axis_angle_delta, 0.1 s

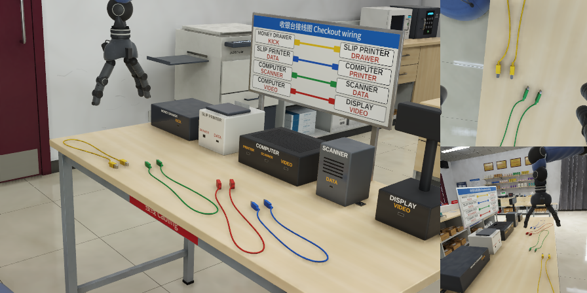R 432 -511 1027, 0 0 -100, 100 -3 0, 152, tips 0 -92 177, 15 90 178, -15 90 178. Base. Camera -625 -1896 1426, 70 64 -31, 68 -73 4

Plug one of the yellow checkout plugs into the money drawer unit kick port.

position: -0.1 -0.6 -3.8; rotation: -0.06 0.95 -0.29 0.1; gripper: 13.7; thumb: 0.0 1.2 0.0; index: 0.0 -1.2 0.0; middle: 0.0 -1.2 0.0
base: 0.0 0.0 0.0
